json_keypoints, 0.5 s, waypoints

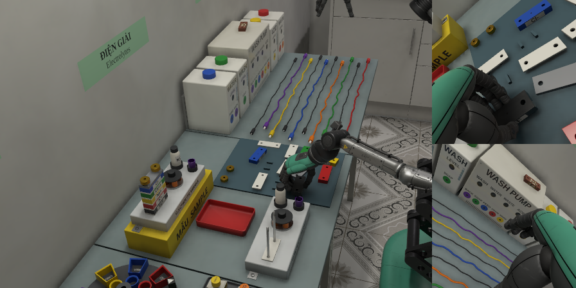R 518 -297 339, 0 0 -100, 100 0 0, 96, tips 15 -12 123, 21 106 124, 4 106 125, -13 107 122, -28 104 102. L 512 331 34, 0 -5 -100, -100 6 0, 25, tips 16 -28 124, 20 -68 125, 4 -67 124, -13 -65 122, -28 -65 110. Base. Camera 292 1412 929, 34 -76 -56, -93 -35 -8
{"right": {"points": [518.6, -297.1, 458.9, 460.4, -297.1, 338.9, 576.4, -297.2, 338.8], "thumb": [15.0, -12.0, 123.1], "index": [21.1, 105.6, 124.2], "middle": [4.0, 106.3, 125.3], "ring": [-12.5, 106.7, 121.6], "little": [-28.1, 104.4, 102.2]}, "left": {"points": [512.3, 336.7, 154.1, 489.8, 332.0, 34.3, 534.4, 329.2, 34.3], "thumb": [15.6, -27.6, 123.9], "index": [20.4, -67.6, 125.2], "middle": [3.9, -67.1, 124.3], "ring": [-12.6, -65.3, 121.7], "little": [-27.8, -64.9, 109.5]}, "base": [0.0, 0.0, 0.000]}

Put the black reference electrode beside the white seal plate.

{"right": {"points": [518.0, -296.5, 459.3, 460.0, -297.2, 339.3, 576.0, -297.2, 339.3]}, "left": {"points": [515.4, 404.5, 254.7, 500.2, 399.4, 134.8, 530.4, 397.5, 134.9], "thumb": [16.7, -48.4, 117.2], "index": [20.5, -55.1, 121.8], "middle": [4.1, -62.5, 122.7], "ring": [-12.1, -62.3, 120.7], "little": [-27.6, -65.2, 109.5]}, "base": [-0.1, 0.2, 0.000]}
